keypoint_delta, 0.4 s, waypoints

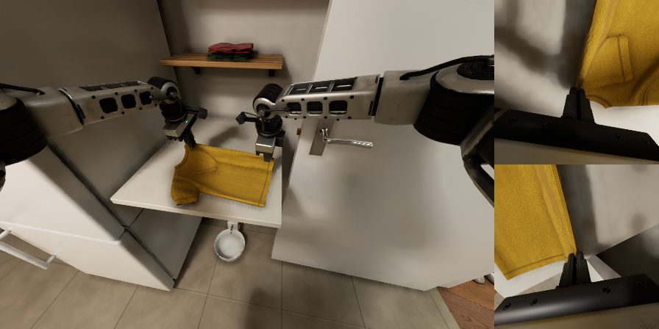R 68 333 433, 8 96 27, 28 -28 92, 4. L -204 333 514, 8 96 27, -28 28 -92, 4. Base. Camera 1264, 0 65 76, 100 0 0

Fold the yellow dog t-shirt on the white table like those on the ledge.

R507525524500501504503496512 L505526524504496514502497505 B500500500
